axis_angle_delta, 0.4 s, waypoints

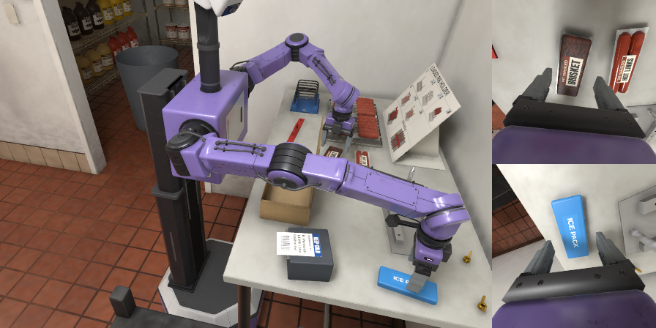R 684 -319 64, 0 0 -100, 15 99 0, 80. L 464 200 68, 0 0 -100, 97 -24 0, 80. Base. Camera 406 -918 774, -20 78 -60, 97 26 1

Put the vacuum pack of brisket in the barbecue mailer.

right position: 0.4 -0.1 -4.8
left position: -0.6 -0.8 -5.3; rotation: -0.02 -0.07 1.00 1.6
base: 0.0 0.0 0.0
